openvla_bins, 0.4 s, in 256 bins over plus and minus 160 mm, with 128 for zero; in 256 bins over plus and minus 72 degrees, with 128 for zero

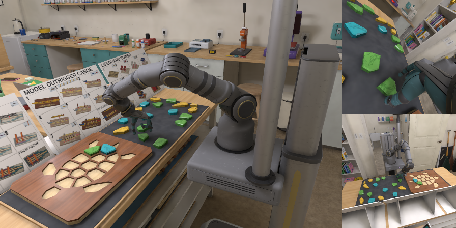R -123 73 1096, 4 90 44, 95 -17 26, 40, tips 13 3 105, 13 75 105, 6 36 63. Base. Camera 589, -4 -90 -44

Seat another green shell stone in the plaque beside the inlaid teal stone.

128 129 129 128 128 128 126 128 128 128 128 128 128 128 128 128 128 128 128
